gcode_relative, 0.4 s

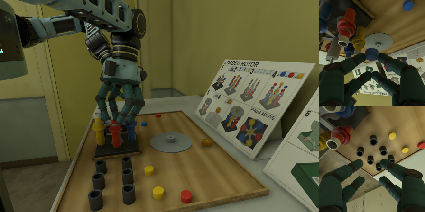R 432 -217 158, -19 -22 -96, 75 -66 0, 28, tips 18 -22 131, 19 22 131, -19 22 131, -19 -22 131. L 469 -11 177, 44 -48 -76, 74 67 0, 18, tips 19 17 131, 19 -17 131, -19 -7 128, -19 6 128. Base. Camera 449 -638 301, 19 94 -28, 98 -21 -3

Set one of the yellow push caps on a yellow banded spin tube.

T1 G91 G1 X34.5 Y-67.4 Z-38.6 A-2.8 B2.6 C10.5 S28.5
T2 G91 G1 X-63.2 Y-39.6 Z2.8 A-0.1 B0.3 C-2.6 S2.9
